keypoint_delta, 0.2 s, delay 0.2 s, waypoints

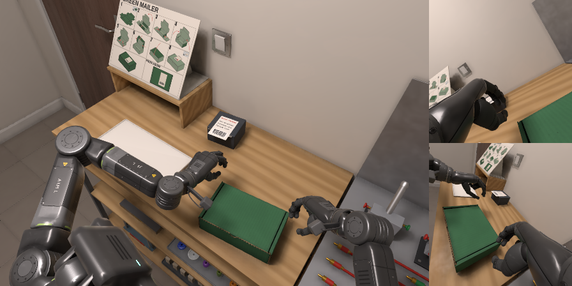R 226 732 394, -30 95 4, -15 -9 99, 30, tips 16 26 123, 23 72 125, 7 71 124, -10 40 65, -21 39 58. L 18 752 596, 43 78 45, -41 61 -68, 15, tips 15 -33 123, 23 -63 125, 6 -63 124, -10 -40 66, -21 -39 59. Base. Camera 1686, 0 73 69, 100 0 0

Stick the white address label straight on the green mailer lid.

R489494516544506487506505494t499493501i501502500m500503501r500499501l500500501 L461551589539460535535434529t499505501i500498500m500497501r500500501l501500500 B500500500
